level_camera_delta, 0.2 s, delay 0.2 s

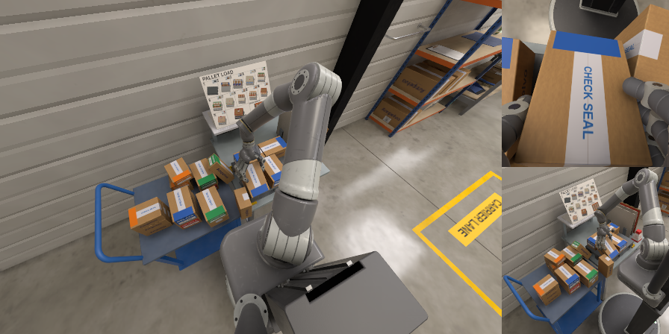R 6 794 504, 9 93 -35, -85 -11 -51, 111, tips 0 -68 176, 30 51 178, 0 66 178, -30 63 178. Base. Camera 1000, 0 82 57, 100 0 0

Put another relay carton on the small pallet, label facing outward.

R496519504481496488485t500522501i500499500m500484501r500485500 B500500500
